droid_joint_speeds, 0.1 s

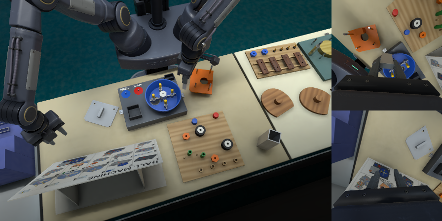R joints 28 29 -5 78 -16 63 -56, 455 -502 183, 0 0 -100, -49 87 0, 41. L joints -11 32 30 115 -38 57 -66, 344 26 189, 0 0 -100, 74 -67 0, 36. Torso joints 510. Base. Camera 781 -185 913, -40 11 -91, 27 96 0

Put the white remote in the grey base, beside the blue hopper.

[0.00, 0.00, 0.00, 0.00, 0.00, 0.00, 0.00, 0.63, -0.11, 0.02, 0.36, 0.27, -0.05, -0.01, -0.67, 1.00, 0.000, 0.000, 0.000, 0.00]
